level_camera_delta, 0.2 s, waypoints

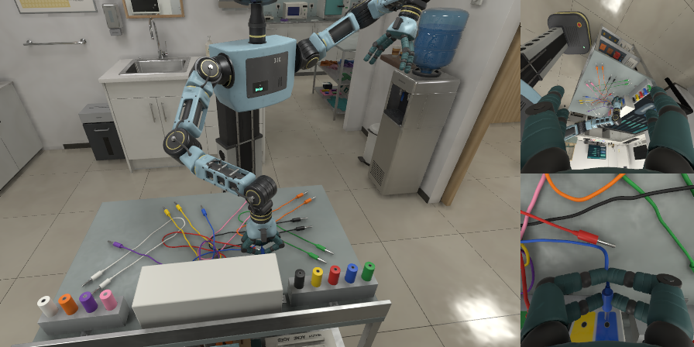R 0 690 579, 1 100 -7, 99 0 14, 0, tips 19 -4 106, 19 5 106, -19 11 107, -19 -11 107. L 409 248 977, -33 91 -23, 57 0 -82, 112, tips 19 66 131, 19 -66 131, -19 -66 131, -19 66 131. Base. Camera 734, 0 57 82, 100 1 0

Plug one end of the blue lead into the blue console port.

R501500489500499500500t500514487i500480478m500477476r500522477 L500500500500500500500
